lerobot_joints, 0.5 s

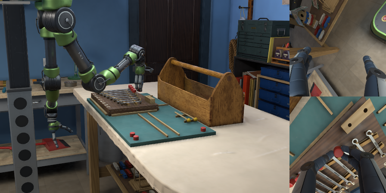R joints -24 25 95 17 -86 155, 581 33 1077, -3 -4 -100, -60 -80 5, 15, tips 0 -16 145, 12 17 146, -12 14 147. L joints 87 -5 59 -3 -71 -63, 161 452 664, 54 2 -84, -74 -47 -49, 126, tips 0 75 145, 12 -74 147, -12 -74 147. Torso joints 753. Base. Camera -150 -1919 1528, 35 91 -23, 93 -36 0
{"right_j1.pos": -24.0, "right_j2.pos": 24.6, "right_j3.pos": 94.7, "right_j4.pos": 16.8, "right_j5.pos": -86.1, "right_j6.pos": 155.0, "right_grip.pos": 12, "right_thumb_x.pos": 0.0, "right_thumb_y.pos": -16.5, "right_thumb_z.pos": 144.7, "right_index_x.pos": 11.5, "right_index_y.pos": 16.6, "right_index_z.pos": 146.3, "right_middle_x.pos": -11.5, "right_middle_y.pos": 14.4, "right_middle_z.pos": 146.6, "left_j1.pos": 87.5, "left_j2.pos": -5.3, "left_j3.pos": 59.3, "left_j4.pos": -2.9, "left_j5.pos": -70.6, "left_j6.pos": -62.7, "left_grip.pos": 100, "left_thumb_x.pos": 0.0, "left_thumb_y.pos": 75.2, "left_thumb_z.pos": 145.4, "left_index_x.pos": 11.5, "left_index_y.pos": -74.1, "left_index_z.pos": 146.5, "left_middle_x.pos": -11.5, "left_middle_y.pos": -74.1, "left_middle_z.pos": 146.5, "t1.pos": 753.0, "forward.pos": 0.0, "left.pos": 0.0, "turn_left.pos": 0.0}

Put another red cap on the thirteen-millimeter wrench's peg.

{"right_j1.pos": -28.7, "right_j2.pos": 25.5, "right_j3.pos": 91.9, "right_j4.pos": 15.0, "right_j5.pos": -83.1, "right_j6.pos": 157.6, "right_grip.pos": 0, "right_thumb_x.pos": 0.0, "right_thumb_y.pos": -5.3, "right_thumb_z.pos": 140.6, "right_index_x.pos": 11.5, "right_index_y.pos": 7.7, "right_index_z.pos": 143.6, "right_middle_x.pos": -11.5, "right_middle_y.pos": 5.6, "right_middle_z.pos": 143.0, "left_j1.pos": 87.5, "left_j2.pos": -5.3, "left_j3.pos": 59.3, "left_j4.pos": -2.9, "left_j5.pos": -70.6, "left_j6.pos": -62.7, "left_grip.pos": 100, "left_thumb_x.pos": 0.0, "left_thumb_y.pos": 75.2, "left_thumb_z.pos": 145.4, "left_index_x.pos": 11.5, "left_index_y.pos": -74.1, "left_index_z.pos": 146.5, "left_middle_x.pos": -11.5, "left_middle_y.pos": -74.1, "left_middle_z.pos": 146.5, "t1.pos": 753.0, "forward.pos": -0.1, "left.pos": 0.0, "turn_left.pos": 0.0}
